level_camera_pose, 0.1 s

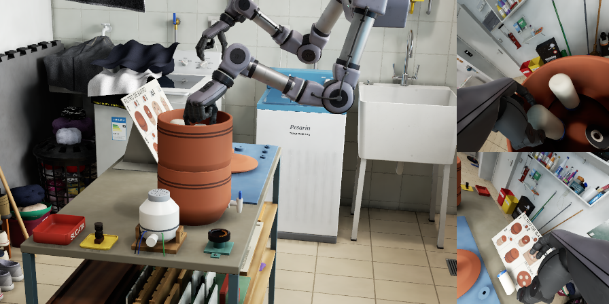R -52 368 2450, 0 100 0, -95 0 -30, 66, tips 15 6 125, 24 87 126, 5 87 126, -11 40 66, -27 38 59. L -70 464 1750, 1 100 0, 90 -1 44, 27, tips 14 -16 124, 23 -74 126, 5 -43 68, -11 -40 60, -27 -37 55. Base. Camera 754, 1 29 96, 100 -2 0
R487592863500600500405500470066t500500500i500500500m500500500r500500500l500500500 L482616687501600500590499544027t500500500i500500500m500500500r500500500l500500500 B500500500

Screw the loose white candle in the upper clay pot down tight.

R487592862500600500405500470066 L482616687500600500600500495012t502482497i499518496m500500497r500499497l500499498
